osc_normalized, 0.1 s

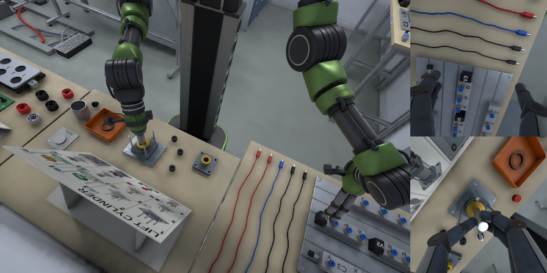R 475 -21 113, -16 -12 -98, -75 -63 20, 6, tips 0 -11 144, 12 10 145, -12 14 146. L 442 594 139, 0 0 -100, -100 0 0, 126, tips 0 75 145, 12 -74 147, -12 -74 147. Base. Camera 807 267 726, -56 -12 -82, -35 93 10

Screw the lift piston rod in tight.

[0.000, 0.000, 0.000, 0.000, 0.000, 0.000, 1.00, 0.000, 0.000, 0.000, 0.000, 0.000, 0.000, 0.000, 0.000, 0.000, 0.000, 0.000, 0.000, 0.000, 0.000, 0.000, -1.00, 0.000, 0.000, 0.000, 0.000, 0.000, 0.000, 0.000, 0.000, 0.000, 0.000, 0.000, 0.000]
